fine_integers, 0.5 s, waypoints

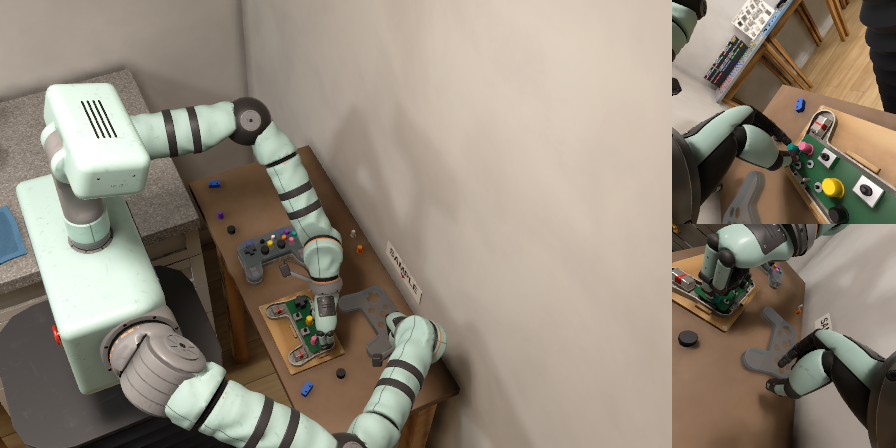R 494 -179 65, 1 0 -100, 26 97 0, 12, tips 13 22 105, 12 57 106, 6 37 62. L 374 -99 44, -2 -2 -100, 26 96 -2, 4, tips 12 -28 105, 13 -53 106, 6 -37 54. Base. Camera 4 -836 1452, 29 55 -78, 90 -43 3
49433,-17906,6509,4133,31092,52,1192,1256,2239,10468,1245,5688,10595,566,3692,6193,37389,-9944,4403,-4135,-30954,278,425,1250,-2809,10486,1282,-5260,10571,568,-3728,5447,0,0,0

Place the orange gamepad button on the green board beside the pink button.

52459,-5345,6410,4148,31174,5,1133,1273,2226,10468,1240,5683,10592,563,3698,6210,37213,-6993,6737,-2802,-31111,262,993,1250,-2309,10486,1199,-5593,10573,569,-3628,5847,85,9,-4
